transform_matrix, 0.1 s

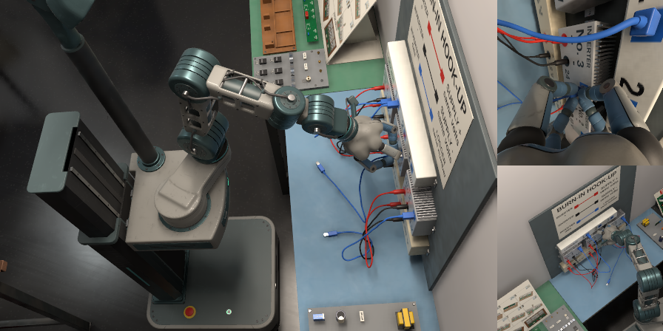R 634 52 254, 68 1 -74, 54 -69 49, 9, tips 0 -19 155, 8 0 151, 0 9 151, -19 0 155. Base. Camera 469 -579 1377, -15 48 -87, 99 3 -16
matrix: 0.505 0.537 0.676 0.634 0.724 -0.690 0.006 0.052 0.469 0.486 -0.737 0.254; gripper: 0.009; thumb: 0.000 -0.019 0.155; index: 0.008 0.000 0.151; middle: 0.000 0.009 0.151; ring: -0.019 0.000 0.155
base: 0.000 0.000 0.000

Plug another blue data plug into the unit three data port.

matrix: 0.488 0.518 0.702 0.636 0.725 -0.689 0.006 0.052 0.487 0.506 -0.712 0.256; gripper: 0.000; thumb: 0.000 0.007 0.138; index: -0.019 0.000 0.129; middle: 0.000 -0.018 0.129; ring: 0.020 0.000 0.125
